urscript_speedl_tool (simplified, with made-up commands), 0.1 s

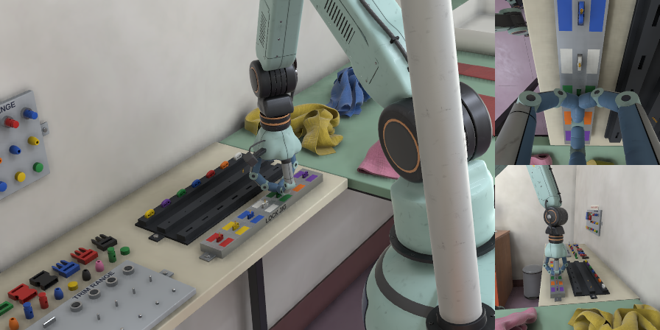R 6 827 1464, 0 100 0, -40 0 92, 0, tips 0 -5 132, 6 5 132, -5 4 132. Base. Camera 855, -3 46 89, 100 7 0

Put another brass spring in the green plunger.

speedl(in_tool([0.001, -0.002, -0.018, 0.00, 0.00, 0.00]), a=5)
rq_move(255)
set_thumb([0.000, 0.000, 0.000])
set_index([-0.020, -0.011, -0.011])
set_middle([0.000, 0.000, 0.000])
set_base([0.000, 0.000, 0.00])
